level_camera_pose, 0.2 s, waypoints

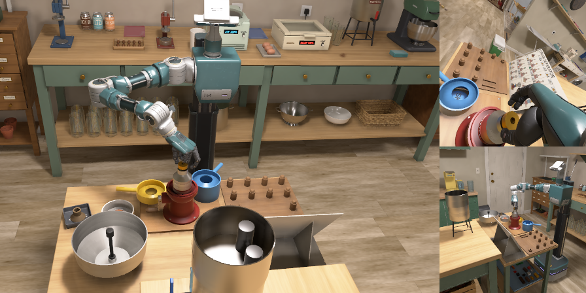R -57 952 1287, 2 100 -1, 96 -2 -27, 45, tips 15 15 124, 24 75 126, 6 75 125, -10 42 58, -22 40 52. Base. Camera 1209, 4 56 83, 100 -8 0
R486738572502600499596498473045t500500500i500500500m500500500r500500500l500500500 B500500500

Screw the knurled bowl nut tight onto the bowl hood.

R492738574502600499598498479052t500498500i499505500m500505500r500499506l500499503
